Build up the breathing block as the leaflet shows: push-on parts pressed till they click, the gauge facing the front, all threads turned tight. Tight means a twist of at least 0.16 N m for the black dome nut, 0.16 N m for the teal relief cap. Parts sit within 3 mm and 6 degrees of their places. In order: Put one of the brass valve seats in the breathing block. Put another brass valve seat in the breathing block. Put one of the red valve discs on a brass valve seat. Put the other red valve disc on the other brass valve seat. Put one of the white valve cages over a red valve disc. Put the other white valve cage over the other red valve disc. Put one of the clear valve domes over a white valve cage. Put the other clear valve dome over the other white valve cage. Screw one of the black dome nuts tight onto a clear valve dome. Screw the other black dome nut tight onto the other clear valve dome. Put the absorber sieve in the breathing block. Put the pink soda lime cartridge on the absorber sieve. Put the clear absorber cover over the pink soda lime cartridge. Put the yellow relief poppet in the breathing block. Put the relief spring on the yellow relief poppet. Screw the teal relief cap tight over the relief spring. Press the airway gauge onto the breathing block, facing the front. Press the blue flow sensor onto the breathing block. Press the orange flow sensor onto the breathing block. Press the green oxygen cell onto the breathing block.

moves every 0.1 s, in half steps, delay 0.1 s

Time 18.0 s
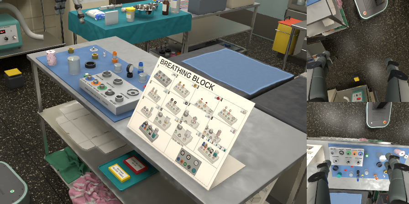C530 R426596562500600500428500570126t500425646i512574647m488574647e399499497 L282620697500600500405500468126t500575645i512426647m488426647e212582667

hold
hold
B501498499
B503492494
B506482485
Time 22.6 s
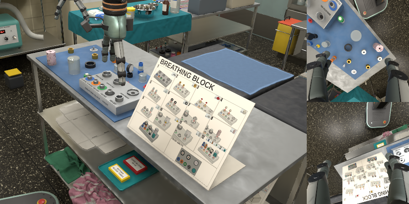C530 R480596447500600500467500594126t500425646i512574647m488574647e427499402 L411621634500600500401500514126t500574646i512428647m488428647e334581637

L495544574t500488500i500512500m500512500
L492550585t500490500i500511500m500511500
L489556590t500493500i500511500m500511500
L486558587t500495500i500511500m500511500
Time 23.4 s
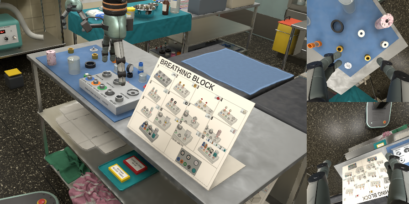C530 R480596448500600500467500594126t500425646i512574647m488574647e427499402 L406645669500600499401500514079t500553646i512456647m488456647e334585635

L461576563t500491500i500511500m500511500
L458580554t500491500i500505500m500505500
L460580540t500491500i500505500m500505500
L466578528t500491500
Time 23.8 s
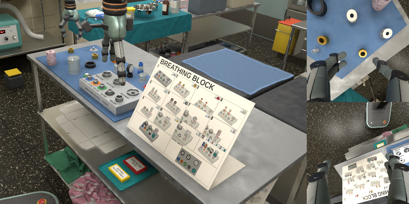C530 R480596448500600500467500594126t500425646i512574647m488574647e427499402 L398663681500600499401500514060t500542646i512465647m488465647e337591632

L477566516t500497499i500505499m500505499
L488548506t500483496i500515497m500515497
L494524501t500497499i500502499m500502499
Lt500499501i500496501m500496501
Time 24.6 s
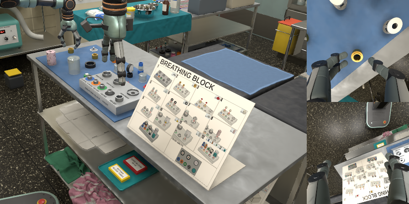C530 R480596448500600500467500594126t500425646i512574647m488574647e427499402 L395674684500600500401500514048t500533646i512468647m488468647e340596629

L501522498
L501524498t500494500i500505500m500505500
L498516499t500494500i500505500m500505500
L498508499t500494500i500505500m500505500
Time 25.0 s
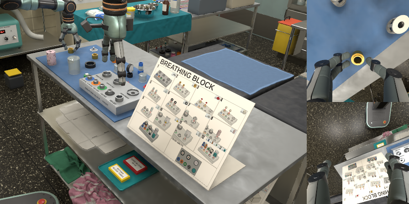C530 R480596448500600500467500594126t500425646i512574647m488574647e427499402 L395679684500600500401500514033t500526646i512475647m488475647e343598628

Lt500494500i500505500m500505500
Lt500494500i500505500m500505500
Lt500499500i500501500m500505500
Lm500505500
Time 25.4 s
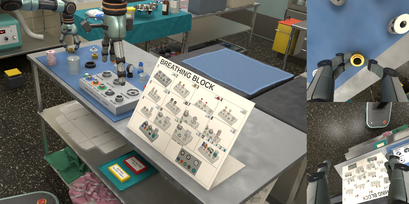C530 R480596448500600500467500594126t500425646i512574647m488574647e427499402 L395679684500600500401500514025t500522646i512478647m488480647e343598628

Lt500496498i500503499m500502499
Lt500490497i500506498m500503498
hold
L498492499t500490497i500507498m500505498
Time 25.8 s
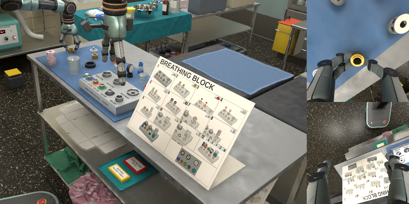C530 R480596448500600500467500594126t500425646i512574647m488574647e427499402 L395679684500600500401500514024t500520646i512478647m488481646e343598628

L502466494i500508498
L509438484m500506498
L524426458
L538430434t500490497i500509497m500507498
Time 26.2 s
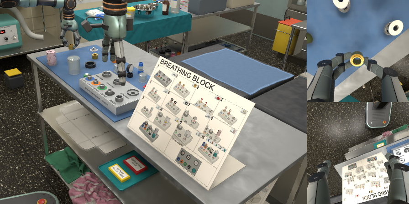C530 R480596448500600500467500594126t500425646i512574647m488574647e427499402 L398669680500600500401500514023t500520646i512478647m488481646e338595630

L553444417t500489496i500510497m500508498
L556460412i500511497
L563472405
L562480407
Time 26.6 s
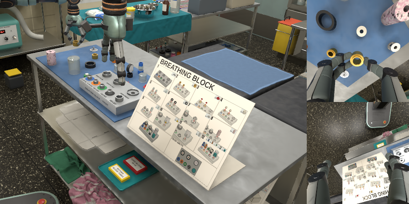C530 R480596448500600500467500594126t500425646i512574647m488574647e427499402 L410660662500600501401500514023t500520646i512479647m488481646e338598627

L563486405
L562490404
L561492406
L562494404
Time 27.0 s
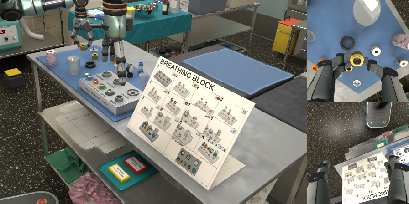C530 R480596448500600500467500594126t500425646i512574647m488574647e427499402 L423658642500600500401500514023t500520646i512479647m488481646e349610615

L562496404
L562498404498500499500
L561498406
L562498404
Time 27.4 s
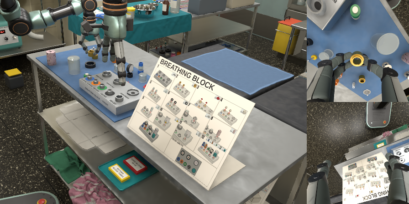C530 R480596447500600500467500594126t500425646i512574647m488574647e426499402 L437658622500600500401500513023t500520646i512479647m488481646e363619597

L562496404
L561498406
L557502411
L554506418
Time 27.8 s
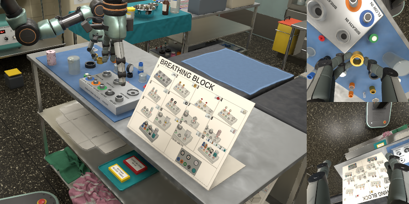C530 R480596447500600500467500594126t500425646i512574647m488574647e426499402 L450658602500600500401500514023t500520646i512479647m488481646e377621577

L538514441
L522520464
L507514486
L499504497
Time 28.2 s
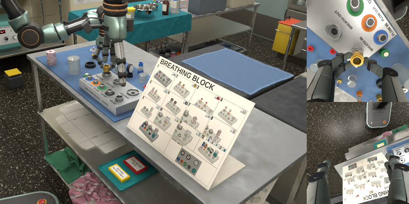C530 R480596447500600500467500594126t500425646i512574647m488574647e426500401 L456662592500600500401500514023t500520646i512479647m488481646e382620568

hold
hold
L496504502498500499500
L495510504497500498500
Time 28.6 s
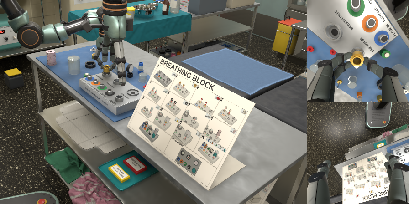C530 R480596447500600500467500594126t500425646i512574647m488574647e426500401 L456662592500600500401500514023t500520646i512479647m488481646e382620568

L495512504
L498512503
L499510502
L497506501
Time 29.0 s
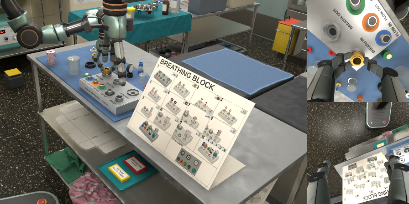C530 R480596447500600500467500594126t500425646i512574647m488574647e426500401 L456665593501600498401501514023t500520646i512479647m488481646e381620569

L497504501
L497504501501500498500
hold
hold
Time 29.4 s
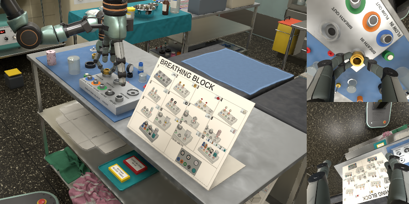C530 R480596447500600500467500594126t500425646i512574647m488574647e426500401 L456666593502600499401502514023t500520646i512479647m488481646e380620569

Lt500492497i500508497m500506498
Lt500497499i500503499m500502499
Lt500501500i500499500m500499500
Lt500502500i500498500m500498500
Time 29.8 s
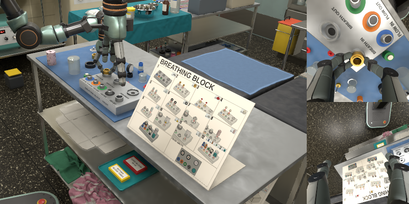C530 R480596447500600500467500594126t500425646i512574647m488574647e426500401 L456666593502600499401502514025t500521646i512478647m488481646e380620569

Lt500503500i500496500m500496500
Lt500503500i500495500m500495500
Lt500511500i500487500m500488500
Li500491500m500488500
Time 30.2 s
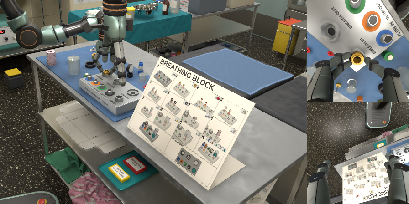C530 R480596447500600500467500594126t500425646i512574647m488574647e426500401 L456666593502600499401502514035t500526646i512472647m488475646e380620569

hold
Li500499500m500496500
L498496503m500499500
L494476513502500501500
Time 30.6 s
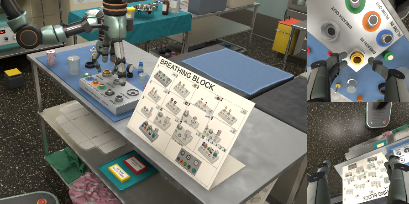C530 R480596447500600500467500594126t500425646i512574647m488574647e426500401 L456666593502600499401502514050t500534646i512467647m488467646e380620569

L489458526502500504500
L480464557
L470482586
L464494601
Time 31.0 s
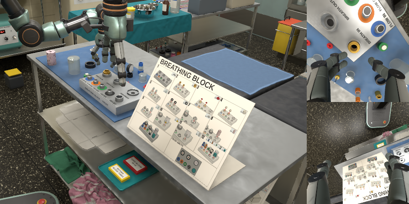C530 R480596447500600500467500594126t500425646i512574647m488574647e426500401 L453660604500600500401500514050t500534646i512467647m488467646e379620578

L461496605
L464498601
L465498600
L466500598
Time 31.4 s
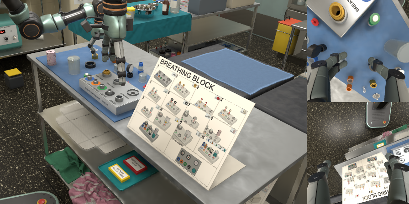C530 R480596448500600500467500594126t500425646i512574647m488574647e426500401 L445660626500600500401500514050t500534646i512467647m488467646e373617597

L464502597
L465504600
L465508600
L465514600
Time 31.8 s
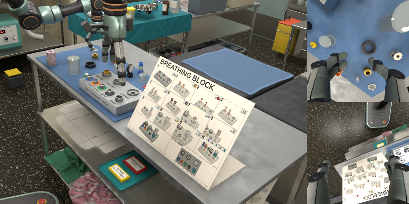C530 R480596447500600500467500594126t500425646i512574647m488574647e426500401 L438661647500600499401500514050t500534646i512467647m488467646e368611611

L464520597
L468534585
L475544568
L482546544
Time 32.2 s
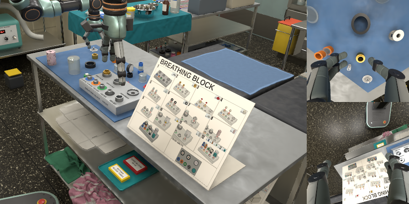C530 R480596448500600500467500594126t500425646i512574647m488574647e426500401 L433667663500600499401500514050t500534646i512467647m488467646e367606617

L492538519
L498522503
hold
hold
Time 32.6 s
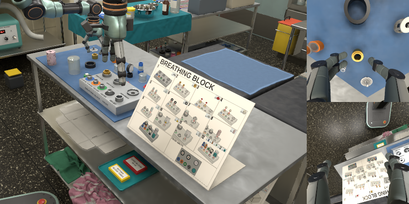C530 R480596448500600500467500594126t500425646i512574647m488574647e426500401 L431674668500600499401500514050t500534646i512467647m488467646e370604618

hold
L497512498t500495500i500504500m500504500
L497524498503500499500t500494500i500505500
L498524499i500505500m500505500
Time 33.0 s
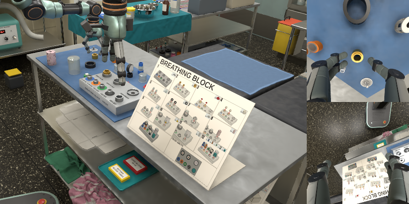C530 R480596448500600500467500594126t500425646i512574647m488574647e426500401 L431677668500600500401500514044t500530646i512469647m488469646e370604617

L498518499t500494500i500505500m500505500
Lt500494500i500505500m500505500
Lt500494500i500505500m500504500
L498498499t500494499i500505500m500504500
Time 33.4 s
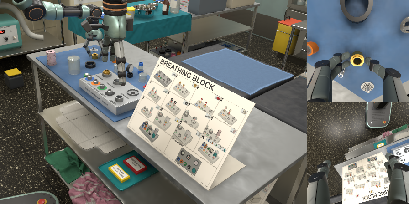C530 R480596448500600500467500594126t500425646i512574647m488574647e426500401 L431679668500600501401500514032t500524646i512475647m488475646e371605617

Lt500494499i500505500m500504500
Lt500499500i500505500m500504500
Li500501500m500504500
Lm500504501
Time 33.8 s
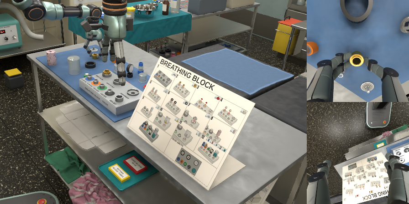C530 R480596448500600500467500594126t500425646i512574647m488574647e426500401 L431679668500600501401500514026t500522646i512478647m488479646e371605617

Lm500504500
L498494499t500496499i500503499m500501500
L497470501497500501500t500492497i500506498m500503498
L497444501t500490497i500507498m500504498
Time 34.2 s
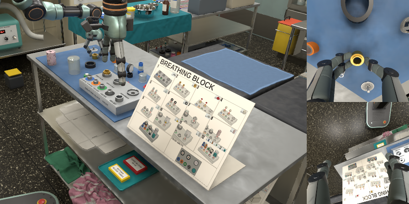C530 R480596448500600500467500594126t500425646i512574647m488574647e426500401 L431677668500600500401500514024t500521646i512478647m488481647e371604617

L497430501t500492497m500504498
L497436498t500492498i500509498m500505499
L498458499t500491497i500510497m500506498
Lt500490496
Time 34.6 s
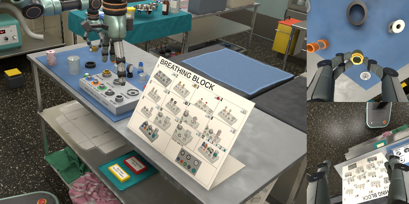C530 R480596448500600500467500594126t500425646i512574647m488574647e426500401 L431665668500600500401500514023t500520645i512479647m488481646e368603620

Lt500489496i500510497m500506498
hold
hold
hold
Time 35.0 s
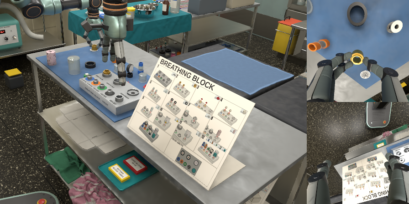C530 R480596448500600500467500594126t500425646i512574647m488574647e426500401 L431665668500600500401500514022t500519645i512478647m488482646e368603620

B501497500
B504488500
B509475500
B514462500
B518452500
